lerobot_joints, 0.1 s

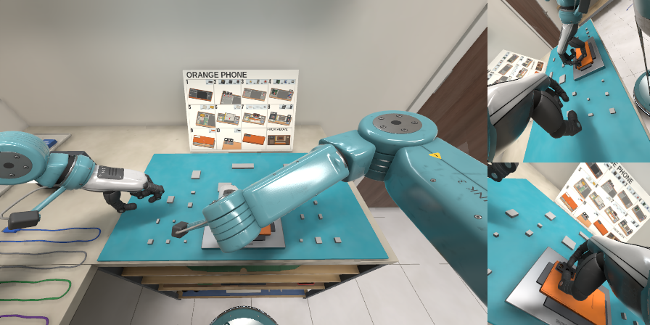R joints 96 5 -103 121 46 -95 123, 384 46 39, 0 9 -100, 100 -3 -1, 3, tips 18 33 107, 19 59 108, 6 43 67. L joints 124 82 -120 132 101 -48 -21, 382 246 95, 0 0 -100, -43 90 0, 14, tips 17 -27 106, 18 -67 108, 6 -43 74. Torso joints 260. Base. Head 0 46. Camera 168 0 466, 70 0 -72, 0 -100 0
{"right_j1.pos": 96.4, "right_j2.pos": 4.8, "right_j3.pos": -103.2, "right_j4.pos": 121.4, "right_j5.pos": 46.3, "right_j6.pos": -95.4, "right_j7.pos": 122.6, "right_grip.pos": 4, "right_thumb_x.pos": 17.5, "right_thumb_y.pos": 32.7, "right_thumb_z.pos": 106.7, "right_index_x.pos": 18.5, "right_index_y.pos": 58.7, "right_index_z.pos": 108.2, "right_middle_x.pos": 6.0, "right_middle_y.pos": 43.5, "right_middle_z.pos": 67.1, "left_j1.pos": 124.0, "left_j2.pos": 82.0, "left_j3.pos": -120.0, "left_j4.pos": 131.6, "left_j5.pos": 101.1, "left_j6.pos": -48.3, "left_j7.pos": -21.1, "left_grip.pos": 14, "left_thumb_x.pos": 17.4, "left_thumb_y.pos": -26.8, "left_thumb_z.pos": 106.4, "left_index_x.pos": 17.5, "left_index_y.pos": -67.3, "left_index_z.pos": 107.9, "left_middle_x.pos": 6.4, "left_middle_y.pos": -43.4, "left_middle_z.pos": 74.2, "t1.pos": 259.9, "forward.pos": 0.0, "left.pos": 0.0, "turn_left.pos": 0.0, "pan.pos": 0.0, "tilt.pos": 45.8}

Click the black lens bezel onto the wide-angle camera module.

{"right_j1.pos": 96.1, "right_j2.pos": 4.8, "right_j3.pos": -103.5, "right_j4.pos": 121.1, "right_j5.pos": 46.0, "right_j6.pos": -95.4, "right_j7.pos": 122.9, "right_grip.pos": 0, "right_thumb_x.pos": 17.5, "right_thumb_y.pos": 34.9, "right_thumb_z.pos": 105.3, "right_index_x.pos": 18.6, "right_index_y.pos": 55.5, "right_index_z.pos": 106.7, "right_middle_x.pos": 6.0, "right_middle_y.pos": 43.5, "right_middle_z.pos": 67.0, "left_j1.pos": 124.0, "left_j2.pos": 82.0, "left_j3.pos": -120.0, "left_j4.pos": 131.6, "left_j5.pos": 101.1, "left_j6.pos": -48.2, "left_j7.pos": -21.1, "left_grip.pos": 14, "left_thumb_x.pos": 17.4, "left_thumb_y.pos": -26.9, "left_thumb_z.pos": 106.4, "left_index_x.pos": 17.5, "left_index_y.pos": -67.3, "left_index_z.pos": 107.9, "left_middle_x.pos": 6.3, "left_middle_y.pos": -43.3, "left_middle_z.pos": 75.1, "t1.pos": 259.9, "forward.pos": 0.0, "left.pos": 0.0, "turn_left.pos": 0.0, "pan.pos": 0.0, "tilt.pos": 45.8}
